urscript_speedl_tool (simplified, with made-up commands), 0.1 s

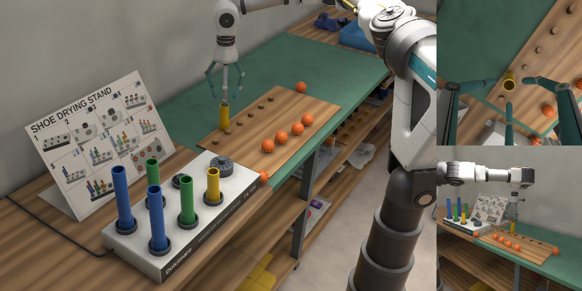R 30 785 1374, 0 100 -1, 86 0 -51, 63, tips 0 -38 199, 33 19 199, -32 19 199. Base. Camera 1742, 1 58 81, 100 -1 0

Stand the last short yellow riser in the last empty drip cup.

speedl(in_tool([0.001, 0.000, 0.100, 0.00, 0.00, 0.00]), a=5)
rq_move(177)
set_thumb([0.000, 0.000, 0.000])
set_index([0.000, 0.000, 0.000])
set_middle([0.000, 0.000, 0.000])
set_base([0.000, 0.000, 0.00])
